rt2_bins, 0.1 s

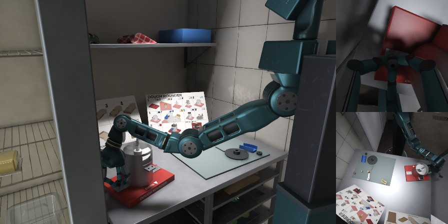R 316 524 71, 4 -13 -99, 33 -93 14, 23, tips 0 -20 152, 18 11 152, -17 10 152. Base. Camera -501 546 601, 92 -26 -29, -27 -96 -1

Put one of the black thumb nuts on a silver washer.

0 129 129 128 128 128 128 240 128 128 128 128 128 128 128 128 128 128 128 128
